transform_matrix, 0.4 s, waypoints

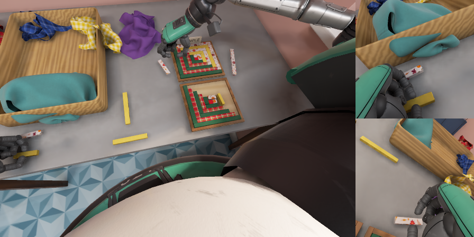R 472 -226 84, -1 0 -100, 37 93 0, 10, tips 17 29 107, 18 64 107, 6 44 74, -10 41 66, -22 39 59. L 377 320 2, -12 -35 -93, -96 26 2, 3, tips 18 -33 106, 18 -59 108, 7 -43 70, -10 -41 62, -21 -39 56. Base. Head -27 61. Camera 108 -30 493, 32 -23 -92, -46 -89 6
right matrix: -0.930 0.367 -0.006 0.472 0.367 0.930 0.003 -0.226 0.006 0.001 -1.000 0.084; gripper: 0.010; thumb: 0.017 0.029 0.107; index: 0.018 0.064 0.107; middle: 0.006 0.044 0.074; ring: -0.010 0.041 0.066; little: -0.022 0.039 0.059
left matrix: -0.236 -0.964 -0.120 0.377 -0.897 0.264 -0.354 0.320 0.373 0.024 -0.928 0.002; gripper: 0.003; thumb: 0.018 -0.033 0.106; index: 0.018 -0.059 0.108; middle: 0.007 -0.043 0.070; ring: -0.010 -0.041 0.062; little: -0.021 -0.039 0.056
base: 0.000 0.000 0.000
head: -0.478 1.058

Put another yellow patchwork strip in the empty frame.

right matrix: -0.934 0.356 -0.005 0.471 0.356 0.934 0.001 -0.226 0.005 -0.001 -1.000 0.084; gripper: 0.009; index: 0.017 0.064 0.107; little: -0.021 0.040 0.059
left matrix: -0.236 -0.964 -0.119 0.376 -0.897 0.264 -0.354 0.313 0.373 0.024 -0.928 0.032; gripper: 0.000; thumb: 0.018 -0.039 0.103; index: 0.019 -0.052 0.105; middle: 0.007 -0.043 0.066; ring: -0.010 -0.041 0.058; little: -0.021 -0.039 0.053
head: -0.477 1.041
